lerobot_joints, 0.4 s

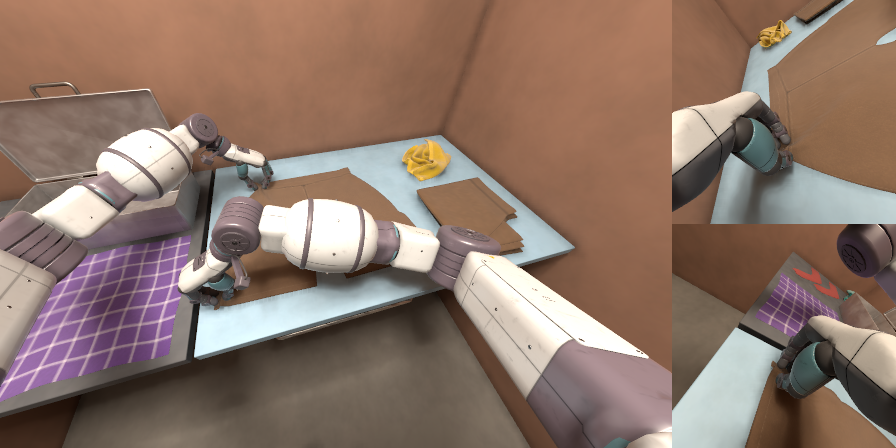R joints 84 8 -81 109 66 -66 -9, 427 301 870, 1 1 -100, -23 97 0, 9, tips 21 45 152, 30 74 154, 6 75 154. L joints 86 45 -57 69 95 -66 -51, 856 321 871, 1 0 -100, -47 88 0, 12, tips 21 -42 152, 30 -74 154, 6 -75 153. Torso joints 453. Base. Head 3 49. Camera 206 3 1407, 66 3 -75, 5 -100 0
{"right_j1.pos": 83.9, "right_j2.pos": 7.9, "right_j3.pos": -80.7, "right_j4.pos": 108.8, "right_j5.pos": 65.8, "right_j6.pos": -66.5, "right_j7.pos": -9.2, "right_grip.pos": 8, "right_thumb_x.pos": 21.1, "right_thumb_y.pos": 44.9, "right_thumb_z.pos": 151.7, "right_index_x.pos": 29.8, "right_index_y.pos": 74.0, "right_index_z.pos": 153.7, "right_middle_x.pos": 5.7, "right_middle_y.pos": 75.4, "right_middle_z.pos": 154.0, "left_j1.pos": 85.9, "left_j2.pos": 45.4, "left_j3.pos": -57.2, "left_j4.pos": 68.7, "left_j5.pos": 94.7, "left_j6.pos": -66.0, "left_j7.pos": -50.5, "left_grip.pos": 10, "left_thumb_x.pos": 21.5, "left_thumb_y.pos": -41.9, "left_thumb_z.pos": 152.3, "left_index_x.pos": 29.9, "left_index_y.pos": -74.1, "left_index_z.pos": 153.6, "left_middle_x.pos": 5.9, "left_middle_y.pos": -74.9, "left_middle_z.pos": 153.3, "t1.pos": 452.5, "forward.pos": 0.0, "left.pos": 0.0, "turn_left.pos": 0.0, "pan.pos": 2.8, "tilt.pos": 48.8}

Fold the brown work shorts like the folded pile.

{"right_j1.pos": 83.9, "right_j2.pos": 7.9, "right_j3.pos": -80.8, "right_j4.pos": 108.6, "right_j5.pos": 65.8, "right_j6.pos": -66.4, "right_j7.pos": -9.4, "right_grip.pos": 4, "right_thumb_x.pos": 22.5, "right_thumb_y.pos": 51.1, "right_thumb_z.pos": 150.3, "right_index_x.pos": 29.8, "right_index_y.pos": 70.6, "right_index_z.pos": 152.6, "right_middle_x.pos": 5.8, "right_middle_y.pos": 72.8, "right_middle_z.pos": 153.3, "left_j1.pos": 85.8, "left_j2.pos": 45.2, "left_j3.pos": -57.4, "left_j4.pos": 68.3, "left_j5.pos": 94.6, "left_j6.pos": -66.1, "left_j7.pos": -50.8, "left_grip.pos": 4, "left_thumb_x.pos": 22.9, "left_thumb_y.pos": -51.8, "left_thumb_z.pos": 149.2, "left_index_x.pos": 29.9, "left_index_y.pos": -69.7, "left_index_z.pos": 152.1, "left_middle_x.pos": 6.0, "left_middle_y.pos": -72.8, "left_middle_z.pos": 152.7, "t1.pos": 452.1, "forward.pos": 0.2, "left.pos": 0.0, "turn_left.pos": 0.0, "pan.pos": 2.8, "tilt.pos": 48.8}
